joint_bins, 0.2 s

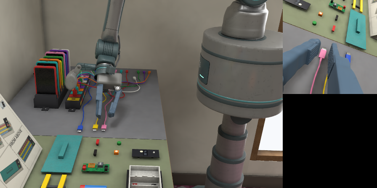R joints -4 67 102 86 50 9, 533 228 52, 1 76 -65, 100 4 6, 22. Torso joints 325. Base. Camera 444 1160 539, -4 -91 -40, -100 2 4

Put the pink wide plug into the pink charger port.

127 132 128 139 127 123 61 128 128 128 128
